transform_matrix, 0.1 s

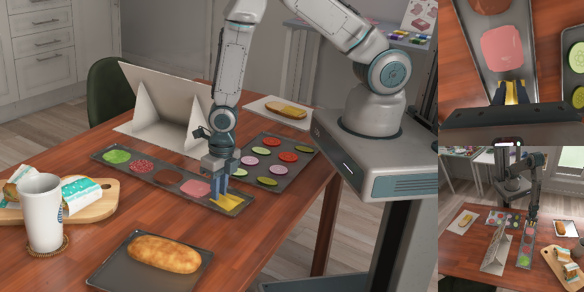R 446 -20 18, 0 0 -100, -77 -63 0, 21. Base. Camera 700 1059 717, -20 -87 -45, -98 20 5
matrix: 0.632 -0.775 0.000 0.446 -0.775 -0.632 0.003 -0.020 -0.002 -0.002 -1.000 0.018; gripper: 0.021
base: 0.000 0.000 0.000

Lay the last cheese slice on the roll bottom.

matrix: 0.634 -0.773 -0.001 0.445 -0.773 -0.634 0.003 -0.020 -0.003 -0.001 -1.000 0.015; gripper: 0.016
